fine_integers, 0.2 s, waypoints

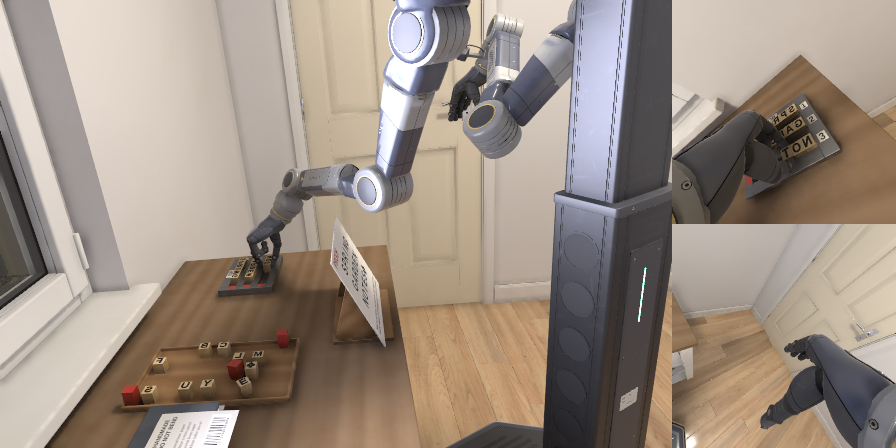R 422 -165 335, 0 0 -100, 100 0 0, 96, tips 15 -12 123, 21 106 124, 4 106 125, -13 107 122, -28 104 102. L 558 398 35, 0 0 -100, -46 -89 0, 6, tips 15 -32 124, 15 -62 125, 6 -45 63, -10 -43 56, -22 -42 51. Base. Camera -587 724 550, 85 -40 -34, -46 -88 -10
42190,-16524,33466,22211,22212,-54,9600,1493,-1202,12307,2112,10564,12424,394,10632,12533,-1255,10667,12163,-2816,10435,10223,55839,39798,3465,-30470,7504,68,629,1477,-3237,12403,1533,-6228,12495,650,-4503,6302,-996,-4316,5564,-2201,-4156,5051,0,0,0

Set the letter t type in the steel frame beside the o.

42221,-16527,33455,22212,22215,-35,9600,1492,-1200,12307,2112,10562,12425,393,10631,12533,-1256,10666,12164,-2816,10434,10224,55928,39738,3429,-30463,7513,48,774,1477,-3036,12403,1533,-6328,12495,646,-4511,6304,-1007,-4334,5548,-2162,-4159,5041,3,-6,-3
